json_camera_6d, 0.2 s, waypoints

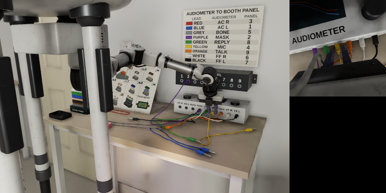R 347 76 1211, 25 76 60, 85 11 -51, 23. Base. Camera 438, -1 -97 -26
{"arm": {"position": [0.347, 0.076, 1.211], "rotation": [0.455, -0.636, 0.623, 0.855, 0.115, -0.507], "gripper": 0.023}, "base": [0.000, 0.000, 0.000]}

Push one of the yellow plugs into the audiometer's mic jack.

{"arm": {"position": [0.340, 0.061, 1.196], "rotation": [0.455, -0.635, 0.624, 0.855, 0.115, -0.507], "gripper": 0.023}, "base": [0.000, 0.000, 0.000]}
